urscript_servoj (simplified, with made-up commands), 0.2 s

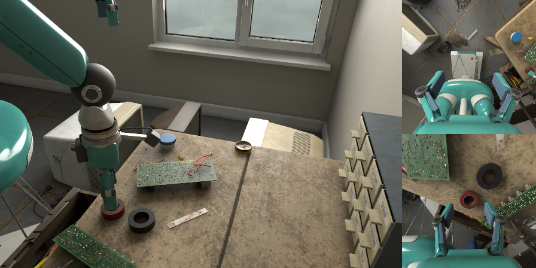R joints 35 13 117 -25 42 -3, 348 -443 57, 0 0 -100, -26 -97 0, 65. L joints -36 41 57 -16 94 37, 491 -24 289, 0 0 -100, 0 -100 0, 96. Torso joints 446. Camera 258 -957 512, 42 73 -54, 87 -49 2
right: servoj([0.6117, 0.2246, 2.0344, -0.4377, 0.7279, -0.0448])
right: rq_move(82)
left: servoj([-0.6338, 0.7172, 1.0021, -0.2801, 1.6324, 0.6460])
left: rq_move(0)
set_torso([0.446])

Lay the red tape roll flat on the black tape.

right: servoj([0.6228, 0.2480, 2.0432, -0.4517, 0.6953, -0.0356])
left: servoj([-0.6340, 0.7190, 0.9992, -0.2802, 1.6338, 0.6459])
